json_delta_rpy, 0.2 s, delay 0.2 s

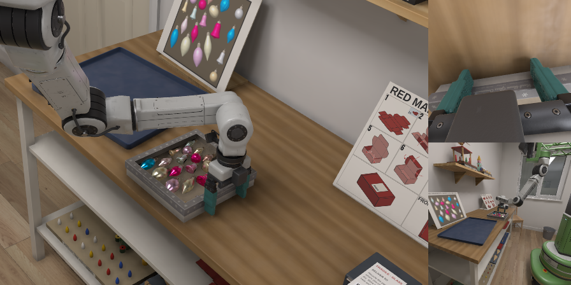R 749 -127 24, 0 0 -100, -100 -1 0, 94. Base. Camera -164 -969 1087, 58 57 -59, 74 -66 9

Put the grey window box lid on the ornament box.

{"arm": {"position": {"x": 0.0, "y": -7.7, "z": 0.8}}}
